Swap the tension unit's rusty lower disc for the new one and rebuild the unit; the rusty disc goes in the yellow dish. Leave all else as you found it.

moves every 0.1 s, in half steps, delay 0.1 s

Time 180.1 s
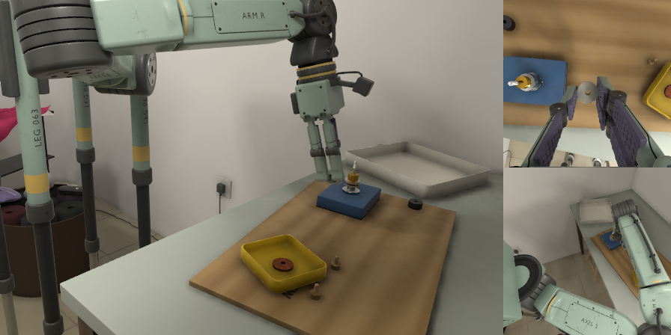C520 R538557415527595486453500412025e445507376

R544472564e576468522
R552490576e586474526
R548502572e580484526
R538508558e564492524
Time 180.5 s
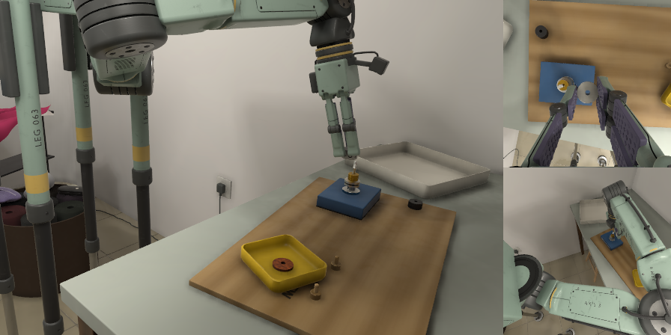C520 R548550429526595486453500412025e460500380

R526514540
R516516522
R508510508
hold
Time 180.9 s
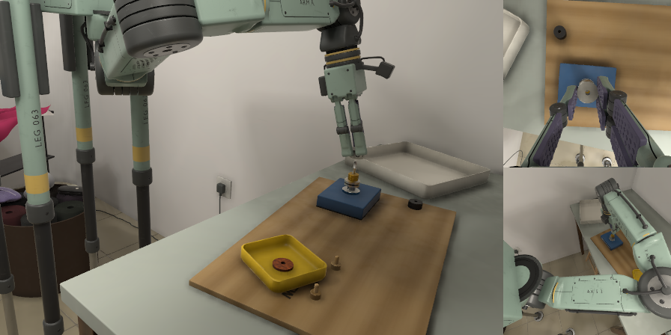C520 R553552437527595486453500412025e471500384

R498500500
hold
R500502500
R500504500
